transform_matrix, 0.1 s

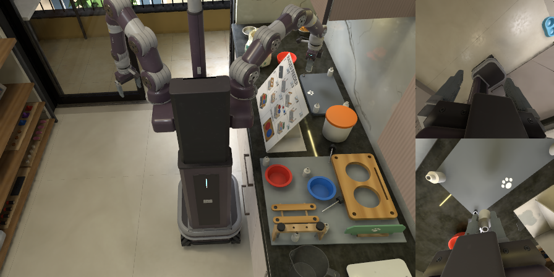R 376 -590 122, 1 -1 -100, -87 50 -1, 27. L 242 368 143, 0 0 -100, 64 -77 0, 94. Base. Camera -1047 -27 1260, 64 1 -77, -4 -100 -4
right matrix: -0.497 -0.868 0.008 0.376 -0.868 0.497 -0.006 -0.590 0.001 -0.010 -1.000 0.122; gripper: 0.027
left matrix: 0.771 0.637 -0.001 0.242 0.637 -0.771 0.004 0.368 0.002 -0.004 -1.000 0.143; gripper: 0.094
base: 0.000 0.000 0.000

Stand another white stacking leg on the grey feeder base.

right matrix: -0.497 -0.868 0.012 0.374 -0.868 0.497 -0.005 -0.590 -0.001 -0.013 -1.000 0.123; gripper: 0.000
left matrix: 0.770 0.638 0.000 0.241 0.638 -0.770 0.004 0.368 0.003 -0.003 -1.000 0.143
base: 0.031 0.000 0.000
